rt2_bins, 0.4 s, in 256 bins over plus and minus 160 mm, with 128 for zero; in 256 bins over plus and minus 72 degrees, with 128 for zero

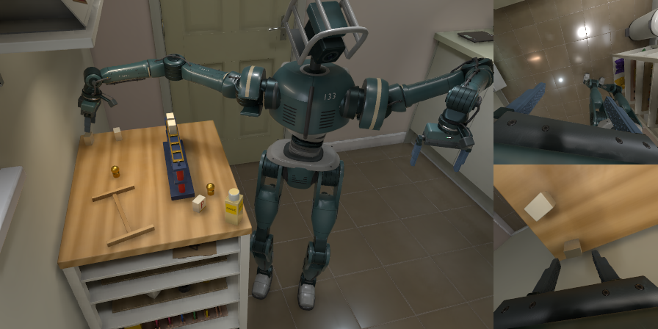R 148 -848 1075, 7 -27 -96, 97 25 0, 60. L 308 382 1209, 0 0 -100, 0 -100 0, 110. Base. Camera 1250 3 1845, -78 -15 -61, -20 98 2

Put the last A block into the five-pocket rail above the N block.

0 127 111 113 128 128 130 116 128 128 128 128 128 128 0 128 128 128
